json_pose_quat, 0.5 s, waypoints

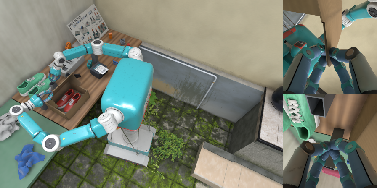R 635 -5 174, 34 43 -84, -64 76 13, 0, tips 0 -6 122, 8 0 123, 0 6 123, -9 0 123. L 490 174 312, -37 -91 -18, 93 -37 -3, 1, tips 0 6 122, 9 0 123, 0 -9 123, -9 0 123. Base. Camera -215 656 1314, 11 -54 -83, -96 -27 5
{"right": {"position": [0.635, -0.005, 0.174], "rotation": [0.238, -0.311, 0.907, 0.153], "gripper": 0.000, "thumb": [0.000, -0.006, 0.122], "index": [0.008, 0.000, 0.123], "middle": [0.000, 0.006, 0.123], "ring": [-0.009, 0.000, 0.123]}, "left": {"position": [0.490, 0.174, 0.312], "rotation": [0.349, 0.630, 0.441, -0.536], "gripper": 0.001, "thumb": [0.000, 0.006, 0.122], "index": [0.009, 0.000, 0.123], "middle": [0.000, -0.009, 0.123], "ring": [-0.009, 0.000, 0.123]}, "base": [0.000, 0.000, 0.000]}

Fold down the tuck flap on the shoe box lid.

{"right": {"thumb": [0.000, -0.007, 0.122], "index": [0.007, 0.000, 0.123], "middle": [0.000, 0.002, 0.123], "ring": [-0.007, 0.000, 0.123]}, "left": {"position": [0.477, 0.176, 0.299], "rotation": [0.447, 0.704, 0.348, -0.428], "gripper": 0.000, "thumb": [0.000, -0.011, 0.110], "index": [-0.018, -0.001, 0.102], "middle": [-0.001, 0.017, 0.103], "ring": [0.019, -0.001, 0.102]}}
